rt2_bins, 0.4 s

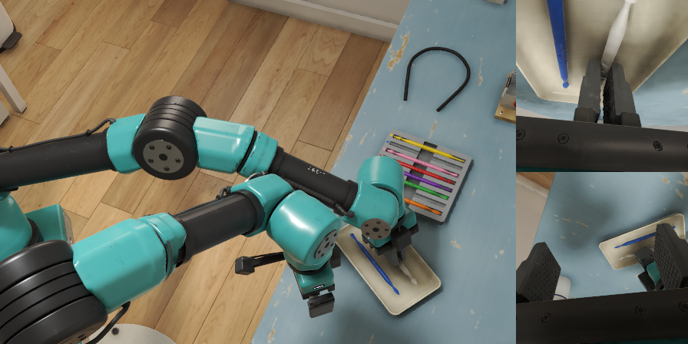R 594 -192 216, 0 0 -100, 0 100 0, 94. L 788 -115 31, 8 -33 -94, 97 26 0, 8. Camera 490 -613 1249, 7 53 -84, 95 -28 -10

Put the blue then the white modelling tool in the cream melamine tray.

0 128 128 128 128 128 128 0 128 128 122 128 128 128 196
